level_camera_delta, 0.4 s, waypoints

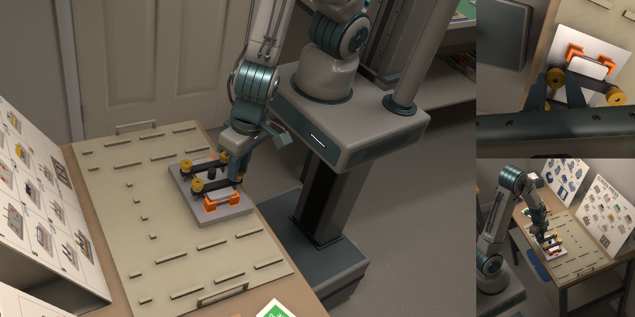R 92 664 711, -1 100 0, -61 0 -79, 23. Base. Camera 746, 9 66 75, 99 -14 0

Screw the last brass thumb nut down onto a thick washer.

R501502498498604500477 B500500500
